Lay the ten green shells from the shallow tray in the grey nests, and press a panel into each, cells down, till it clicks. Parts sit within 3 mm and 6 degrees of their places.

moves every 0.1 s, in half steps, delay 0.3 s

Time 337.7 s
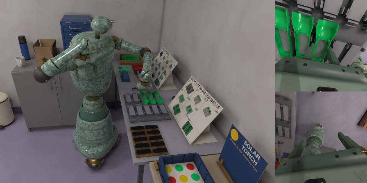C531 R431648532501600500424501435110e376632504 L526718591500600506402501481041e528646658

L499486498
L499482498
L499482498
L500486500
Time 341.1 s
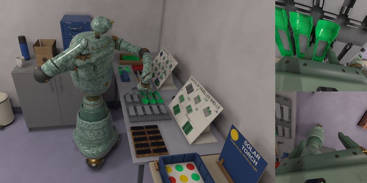C531 R431648532501600500424501435110e376632504 L526717591497599517402500481041e525646652

L500490500
L500484500
L500484500
L500488500
hold
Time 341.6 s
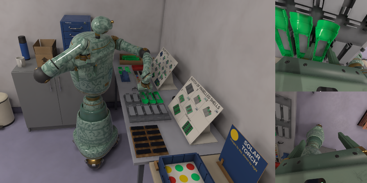C531 R431649532501600500424501435110e375632504 L526717591497598517402500481041e526645652

L500496500
hold
hold
hold
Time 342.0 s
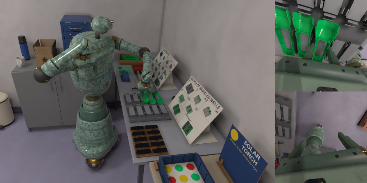C531 R431649532501600500424501435110e376632504 L526715591497598517402500481041e526644652

L499498503507500501500
L499496503512500503500
L498496501512500503500
L498498501507500501500
hold
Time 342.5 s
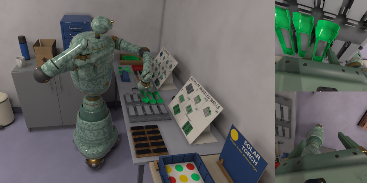C531 R431649532501600500424501435110e376632504 L526714591497598519402500481041e525643651

hold
hold
hold
L500504500
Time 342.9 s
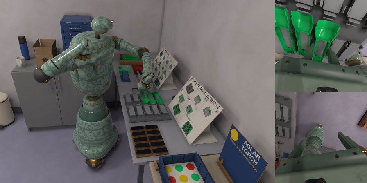C531 R431649532501600500424501435110e376632504 L526714591495597525402500481041e524643648

L501510502
L501514502
L501516502
L501514502
L498510501
